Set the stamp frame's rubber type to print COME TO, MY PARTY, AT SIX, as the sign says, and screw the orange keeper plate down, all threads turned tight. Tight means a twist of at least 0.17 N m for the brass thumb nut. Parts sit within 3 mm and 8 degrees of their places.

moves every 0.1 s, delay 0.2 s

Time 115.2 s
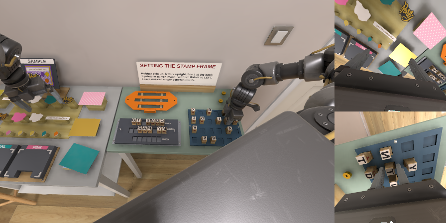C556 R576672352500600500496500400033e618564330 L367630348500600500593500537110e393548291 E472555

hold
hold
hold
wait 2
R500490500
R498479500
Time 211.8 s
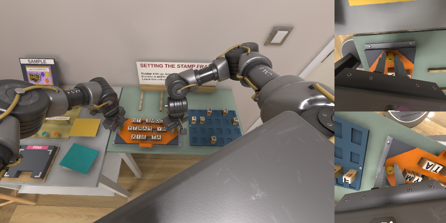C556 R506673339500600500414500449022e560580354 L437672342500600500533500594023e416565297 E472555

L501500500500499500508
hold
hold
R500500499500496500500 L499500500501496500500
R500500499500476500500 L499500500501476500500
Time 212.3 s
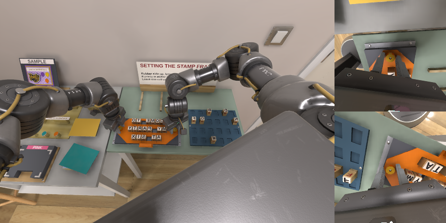C556 R506673339500600500414500448032e559580354 L437673342500600500533500595031e416565297 E472555

R500500499500454500500e496492503 L500500500500454500500
R500499500500440500500 L500499500500440500500
R500499500500437500500 L500500499500437500500
R501500500500437499500 L500500499500437500500
R500500500500436500500e494491503 L500500499500436500500
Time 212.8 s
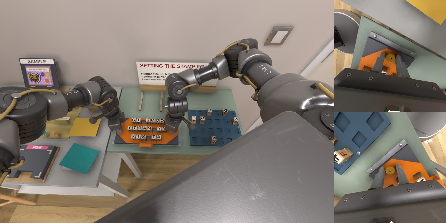C556 R506673339500600500460500408032e559578355 L437672342500600500471500596031e414569296 E472555

R500500500500437500500 L500500500500437500500
R500500500500437500500 L499500500500437500500
R500500500500437500500 L500500500500437500500
R500500500500437500500e494490503 L500500500500438500500
R500500499500437500500 L500500500500437500500
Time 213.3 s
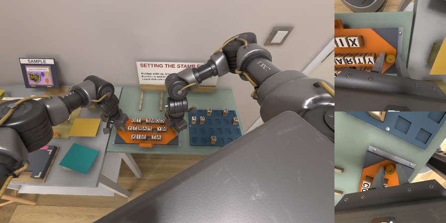C556 R506673339500600500563500422032e556574356 L437672342500600500402500518031e412576293 E472555

R500499500500436500500 L500500500500437500500
R500499500500437500500 L500500500500437500500
R500499500500437500500e493490502 L501500500500437500500
R500500500500437500500 L500500500500437500500
R500500500500437500500 L500500500500438500500
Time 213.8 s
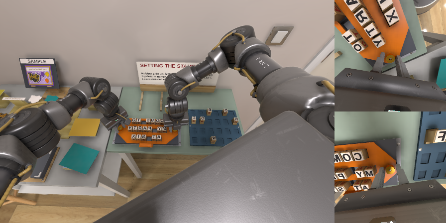C556 R506672339500600500598500520032e554570358 L437672342500600500438500422031e412582291 E472555

R500500500500437500500e492490502 L500500499500437500500
R500500499500438500500 L500500499500438500500
R500499500500437500500e497498500 L500500500500437500500
R500500499500437500500 L500500500500437500500
R500500500500437500500 L501500500500437500500
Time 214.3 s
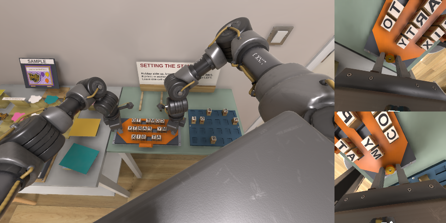C556 R506673338500600500529500596032e550565359 L437672341500600500540500408031e413588289 E472555

R500500500500437500500e500500500 L500500500500437500500
R500499500500437500500 L500500500500437500500
R500500500500436500500 L500500500500437500500
R500500500500437500500 L500500500500438500500
R500500500500441500468 L500500499500441500469
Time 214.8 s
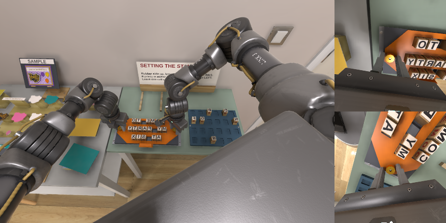C556 R506673338500600500429500570032e550565359 L437672342500600500600500493031e414592287 E472555

R500500500500461499500 L499500499500461500500
L500500500500483500500
R500500500500497500500
hold
hold
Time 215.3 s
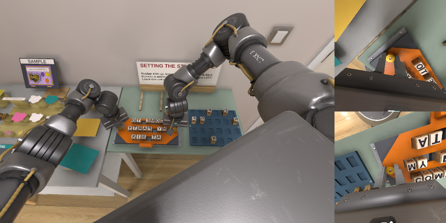C556 R506673339500600501401500510022e547562359 L437672342500600500583500556023e416595286 E472555

R500500500500504500500 L500500500500504500500
R500500500500524500500 L500500500500524500500
R500500500500547500500 L500500500500547500500
R500500500500561500500 L501500500500561500500
R500500500500562500500 L501500501500563500500
R500500500500563500500e508508499 L501500501500563500500
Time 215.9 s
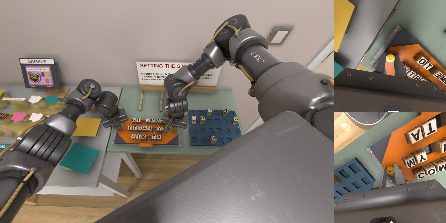C556 R506673339500600500413500550022e550565359 L437672341500600500598500518023e415593287 E472555

R500500500500563500500 L501500501500562500500e497489505
R500500500500564500500 L501500500500563500500
R500500500500563500500 L502500500500564500500
R500500500501564500500e506509498 L502500500500564500500
R500500500501563500500 L502500500500563500500
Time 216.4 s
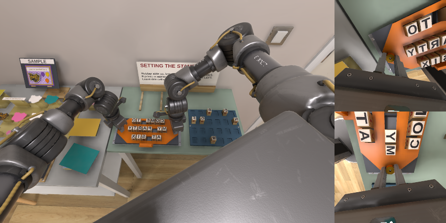C556 R506673339501600500492500600022e553569358 L437672342500600500571500429023e413589289 E472555

R500500500501564500500 L502500500500564500500
R500500500501562500500e504507498 L502500500500563500500
R500500500501563500500 L502500500500563501500
R500500500501563500500 L502500499500563501500
R500500500501563500500 L502500499500563500500
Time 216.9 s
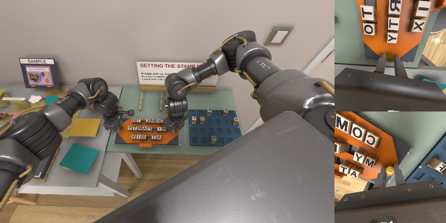C556 R506673339500600500584500553022e556573357 L436673342500600500470500405023e412585290 E472555

R500500500501564499500e502508498 L502500499500564501500
R500500500500563499500 L502500499500564501500
R500500500500564499500 L502500499500564500500
R500500500500563499500e501506498 L502500499500563501500
R500500500500563499500 L501500499500563501500
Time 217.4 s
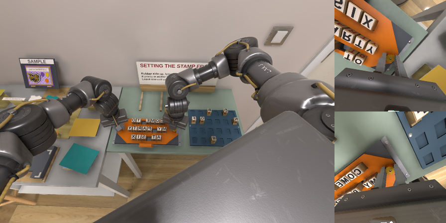C556 R506673339500600500587500450022e559577355 L437672342500600500402500482023e412579292 E472555

R500500500500563499500e500504499 L501500499500563500500
R500500500500563499500e497498501 L501500499500563501500
R500500500500564499500 L501500499500564500500
R500500500500563499500e500501500 L501500499500563500500
R500500500500563500500 L500500499501563500500
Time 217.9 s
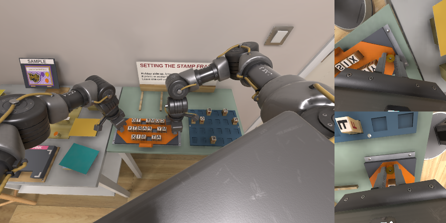C556 R506673339500600500486500401022e559580354 L437673342500600500447500585023e414571295 E472555

R500500500500559500500 L500500499501560500500
R500500500500539500500 L500500499500539500500e502494502
R500500500500517500500 L500500500500516500500
hold
hold
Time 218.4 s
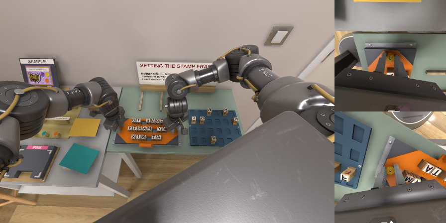C556 R506673339500600500416500446022e560582353 L437673341500600500530500595023e415566296 E472555

R500500500500500500510 L500500500501500500510
R500500500500500500509 L500500500501500500508
hold
hold
R500499499500496500500 L500500500500496500500
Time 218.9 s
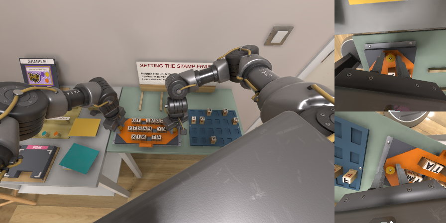C556 R506673339500600500414500449032e560582353 L437673341500600500533500594033e415566296 E472555

R500500499500476500500 L500500500500476500500
R500500500499453500500e497492503 L500500500500453500500
R500500500499440500500 L500500499500440500500
R500499500500437500500 L500500500500437500500
R500500499500437500500 L500500500500437500500
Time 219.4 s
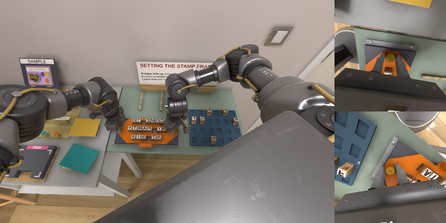C556 R506673339500600500442500418031e559580354 L437673342500600500492500600031e413570295 E472555

R500500500500437500500e495492503 L500500500500437500500
R500500500500437500500 L500500499500437500500
R500500500500437500500 L500500499500438500500
R500499500500437500500e495490503 L500500500500437500500
R500499500500437500500 L499500500500437500500
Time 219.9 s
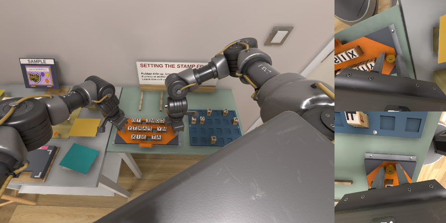C556 R506673339500600500535500406031e558577355 L437673342500600500413500549031e413576293 E472555

R500500499500436500500 L500500500500437500500
R500500499500437500500e495491503 L500500500500437500500
R500500500500437500500 L500500500500437500500
R500500501500437500500 L499500499500437500500
R500500500500437500500 L500500499500437500500
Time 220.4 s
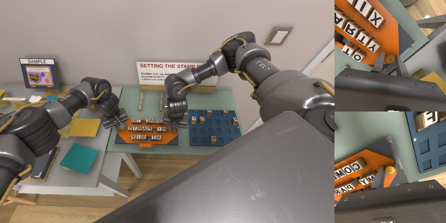C556 R506673338500600500599500487031e555573357 L437673342500600500416500446031e413582291 E472555

R500499500500437500500e494489503 L500500500500437500500
R500499500500437500500 L501500500500438500500
R500500500500437500500 L501500500500437500500
R500500499499437500500 L500500500500437500500
R500500499499436500500e492489502 L500500500500437500500
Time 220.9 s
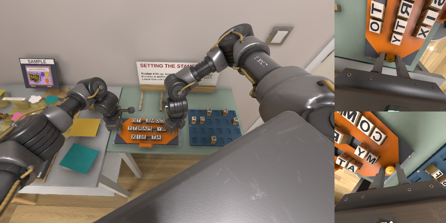C556 R506673339500600500557499582031e552568358 L437673342500600500509500400031e413587289 E472555

R500500500500438500500e497495501 L500500500500438500500
R500500500500437500500 L500500500500437500500
R501500500500438500500 L500500499500437500500
R500499500500436500500e502501500 L500500500500437500500
R499499500500437500500 L500500500500438500500
